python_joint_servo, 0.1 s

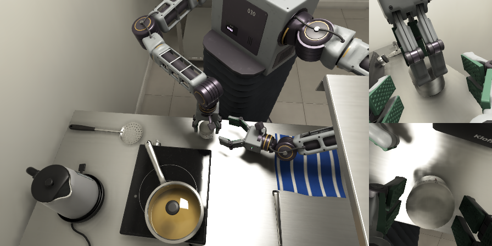R joints 77 3 -86 95 -103 94 46, 412 156 60, 0 0 -100, 70 -71 0, 73. L joints 68 100 -112 131 10 34 -140, 367 224 64, 41 -89 -18, -91 -42 1, 88. Torso joints 384. Camera 731 503 901, -26 -43 -86, -78 62 -7
right.servo_j([1.348, 0.061, -1.508, 1.666, -1.792, 1.639, 0.811])
right.gripper.move(0.073)
left.servo_j([1.181, 1.750, -1.961, 2.285, 0.173, 0.595, -2.441])
left.gripper.move(0.088)
torso.move(0.384)

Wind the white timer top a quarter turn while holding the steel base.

right.servo_j([1.349, 0.061, -1.507, 1.666, -1.791, 1.639, 0.811])
